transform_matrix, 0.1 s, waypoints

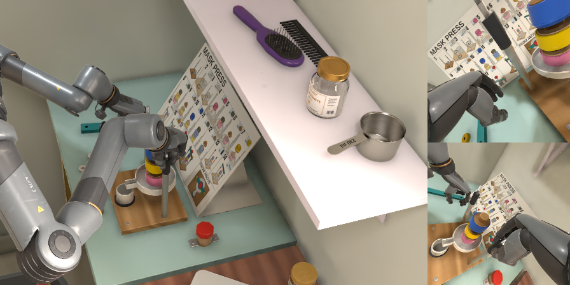R 479 -115 215, 3 2 -100, 77 64 3, 10, tips 17 33 123, 25 60 125, 6 59 124, -14 43 56. L 458 141 82, 0 0 -100, -100 0 0, 28, tips 16 -25 123, 26 -69 125, 6 -69 125, -13 -40 67. Base. Camera 139 -1202 1350, 29 67 -68, 94 -32 8
right matrix: -0.643 0.766 0.027 0.479 0.766 0.643 0.017 -0.115 -0.004 0.031 -0.999 0.215; gripper: 0.010; thumb: 0.017 0.033 0.123; index: 0.025 0.060 0.125; middle: 0.006 0.059 0.124; ring: -0.014 0.043 0.056
left matrix: 0.001 -1.000 0.003 0.458 -1.000 -0.001 -0.002 0.141 0.002 -0.003 -1.000 0.082; gripper: 0.028; thumb: 0.016 -0.025 0.123; index: 0.026 -0.069 0.125; middle: 0.006 -0.069 0.125; ring: -0.013 -0.040 0.067
base: 0.000 0.000 0.000

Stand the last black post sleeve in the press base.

right matrix: -0.642 0.766 0.024 0.479 0.767 0.642 0.011 -0.115 -0.007 0.025 -1.000 0.207; gripper: 0.000; thumb: 0.019 0.048 0.118; index: 0.024 0.051 0.122; middle: 0.006 0.052 0.121; ring: -0.013 0.043 0.056
left thumb: 0.016 -0.024 0.123; index: 0.026 -0.068 0.125; middle: 0.006 -0.068 0.124; ring: -0.013 -0.041 0.066
